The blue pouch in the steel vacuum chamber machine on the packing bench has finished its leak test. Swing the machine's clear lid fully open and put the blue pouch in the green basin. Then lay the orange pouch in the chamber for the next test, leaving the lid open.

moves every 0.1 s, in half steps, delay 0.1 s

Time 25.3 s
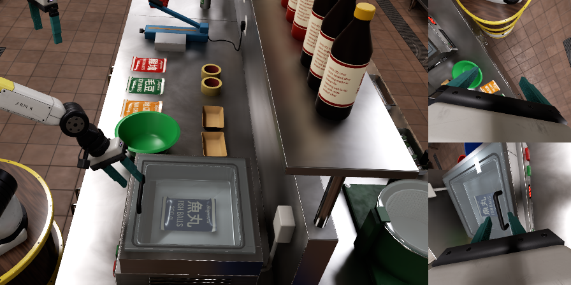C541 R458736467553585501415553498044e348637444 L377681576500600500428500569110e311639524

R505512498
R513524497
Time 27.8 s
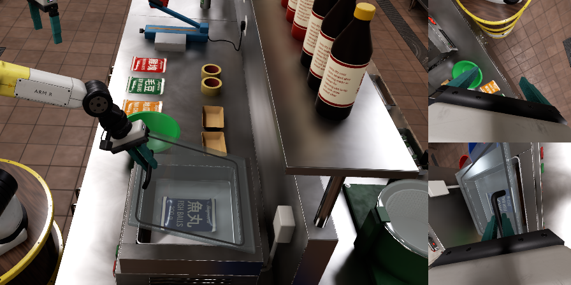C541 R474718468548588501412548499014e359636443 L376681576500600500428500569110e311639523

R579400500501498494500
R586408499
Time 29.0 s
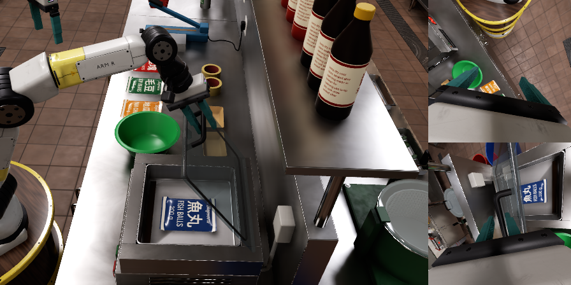C541 R510682468547588501412547498030e397643439 L377681576500600500428500569110e311639523

R474460498500500491486
R458436499499500488500
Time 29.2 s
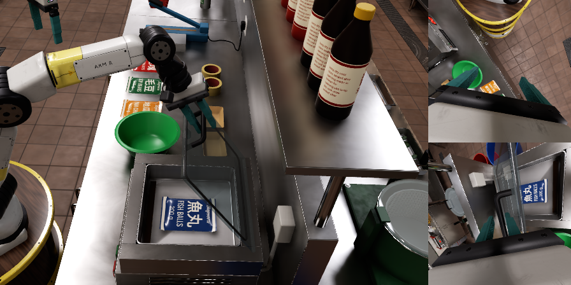C541 R509680468549587501413549498030e395643439 L377681576500600500428500569110e311639523

R445424499501500485470
R429444498502500479500
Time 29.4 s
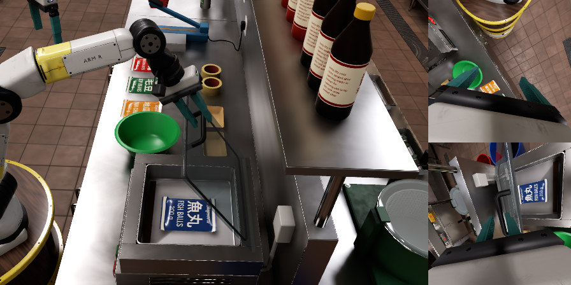C541 R505674468552585501415552498030e390641440 L377681576500600500428500569110e311639523

R419478497500500473500
R415518499499500470500e342486523
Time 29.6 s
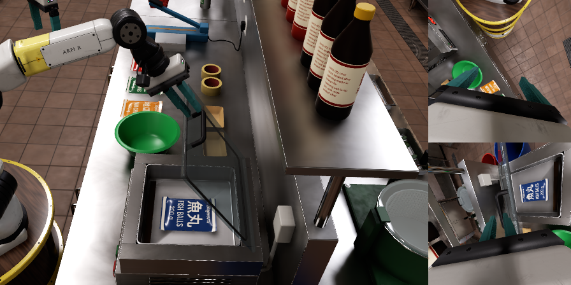C541 R498667468559581501419559498009e378638440 L377681576500600500428500569110e311639523

R425550498501500471500e352500526
R461576498501500471500e399506522
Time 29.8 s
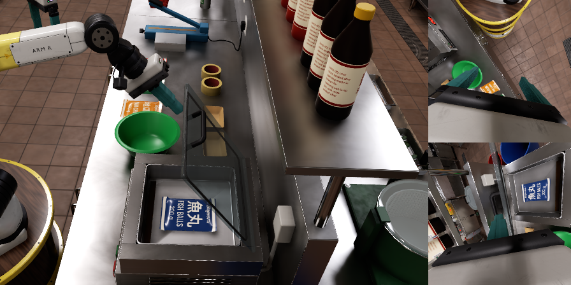C541 R489669468568573501427568498000e360636443 L376681576500600500428500569110e311639523

R501586498502500474500e454504519
R534572499500500482500
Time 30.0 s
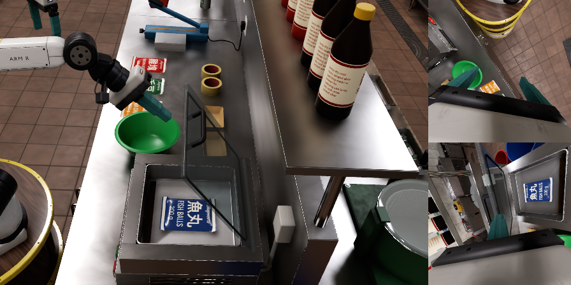C541 R484676468576565501435576499000e348637445 L376681576500600500428500569110e311639524

R552544500501500489500
R559512499
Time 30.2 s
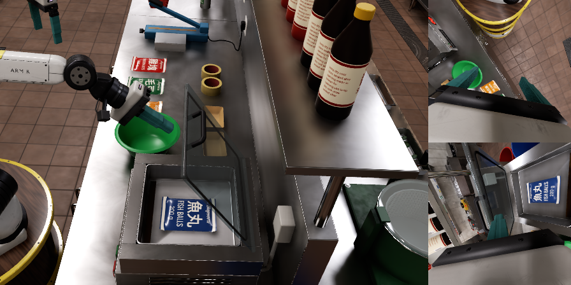C541 R488685468580559501441580499000e347637447 L377681576500600500428500569110e311639524

R559486499500500500500
R567466501499500506500
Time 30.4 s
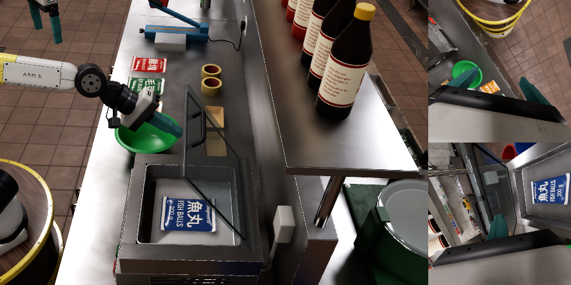C541 R494687468581558502442581499000e353637447 L377681576500600500428500569110e311639524

R585454501499498511500
R597452503500498513500
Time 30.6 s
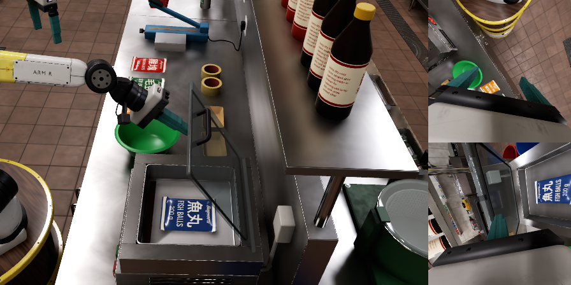C541 R500683468580560501440580499000e361636446 L376681576500600500428500569110e311639523

R600458502502498514500
R587470502501500512500
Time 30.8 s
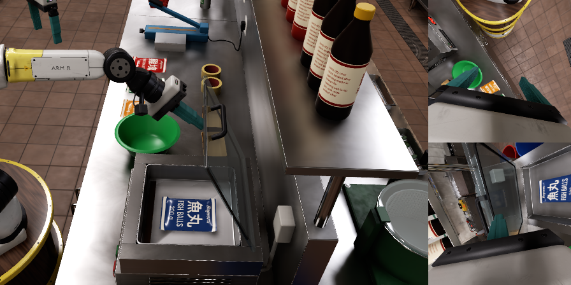C541 R510678468577564501436577498000e374637442 L376681576500600500428500569110e311639524

R569482501500500509500
R552490500502498505500
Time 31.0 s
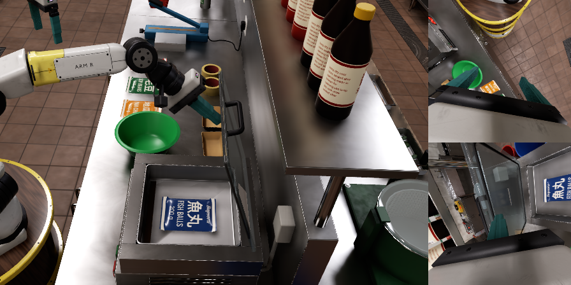C541 R519674468573568501432573499000e387640438 L377681576500600500428500569110e311639524

R543494499502498505500
R536496500
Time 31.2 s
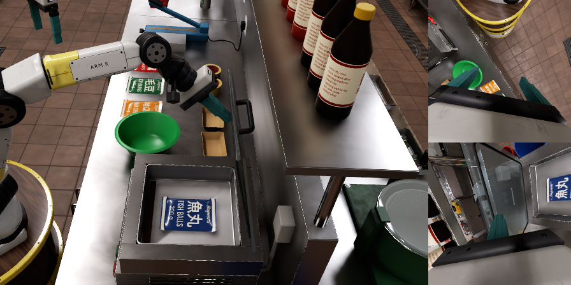C541 R525672469571570501430571499000e395643437 L377681576500600500428500569110e311639524

R531498500501498503500
R521500499501498503500
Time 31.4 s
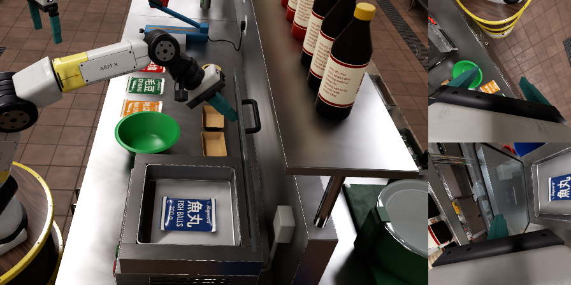C541 R528671469570571501429570499000e401645437 L377681576500600500428500569110e311639524

hold
hold
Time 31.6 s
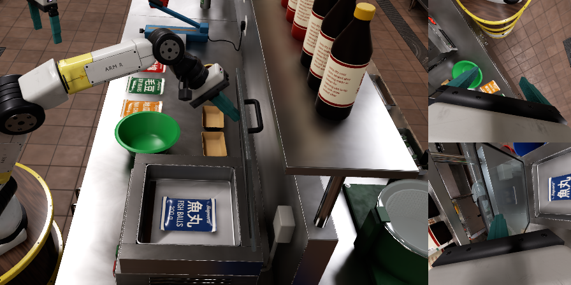C541 R529671469569573501427569498000e404647437 L376681576500600500428500569110e311639524

hold
R503518499500500500510
